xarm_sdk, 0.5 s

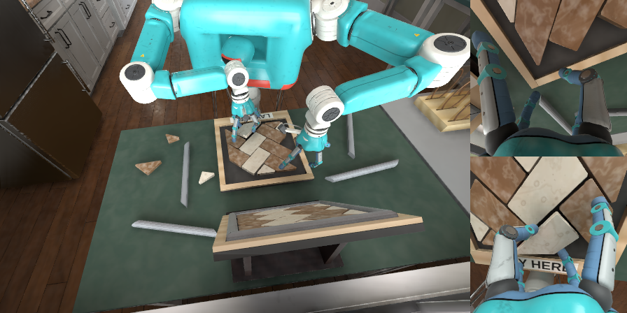R 274 47 41, 8 17 -98, -42 -89 -18, 48, tips 0 -30 123, 80 0 120, 0 31 123, -80 0 120. L 400 261 69, 0 0 -100, -77 -63 0, 46, tips 0 30 123, 93 0 112, 0 -30 123, -90 0 114. Base. Camera 832 152 629, -57 -16 -81, -21 98 -5
right.set_servo_cartesian([274.3, 46.6, 40.8, -169.4, -0.1, -25.0])
right.set_gripper_position(322)
right.move_thumb(0.0, -29.9, 122.9)
right.move_index(80.0, 0.0, 119.8)
right.move_middle(0.0, 31.2, 123.0)
right.move_ring(-79.7, 0.0, 119.9)
left.set_servo_cartesian([399.7, 260.5, 68.8, 179.9, 0.2, -50.8])
left.set_gripper_position(310)
left.move_thumb(0.0, 29.6, 123.0)
left.move_index(92.7, 0.0, 111.6)
left.move_middle(0.0, -29.7, 122.9)
left.move_ring(-90.1, 0.0, 113.8)
base.move(0.0, 0.0, 0.0)

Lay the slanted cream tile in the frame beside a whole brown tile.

right.set_servo_cartesian([274.9, 46.9, 36.5, -169.4, -0.1, -25.0])
right.set_gripper_position(334)
right.move_thumb(0.0, -31.6, 123.0)
right.move_index(79.7, 0.0, 120.0)
right.move_middle(0.0, 32.8, 123.0)
right.move_ring(-79.4, 0.0, 120.0)
left.set_servo_cartesian([399.7, 260.8, 69.1, 179.9, 0.2, -50.8])
left.set_gripper_position(313)
left.move_thumb(0.0, 29.9, 123.1)
left.move_index(95.9, 0.0, 108.5)
left.move_middle(0.0, -29.8, 122.9)
left.move_ring(-94.0, 0.0, 110.2)
